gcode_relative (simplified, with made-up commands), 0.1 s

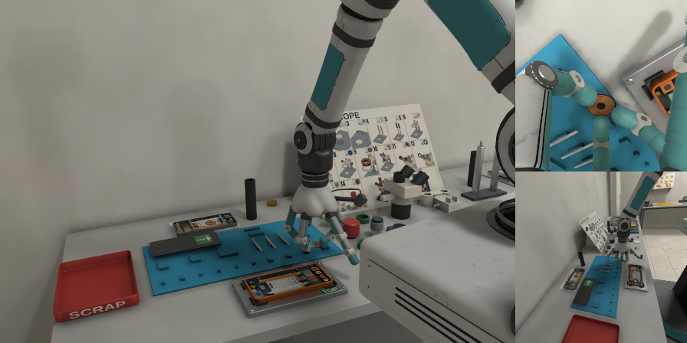R 530 22 37, 0 0 -100, 13 99 0, 23, tips 0 -20 132, 108 -35 133, 11 15 132, -11 15 132, -103 -33 137. Base. Camera -198 530 501, 85 -43 -31, -46 -88 -4

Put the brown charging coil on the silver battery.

G91 G1 X-10.6 Y20.3 Z0.1 A0.0 B0.0 C0.0 S20.8
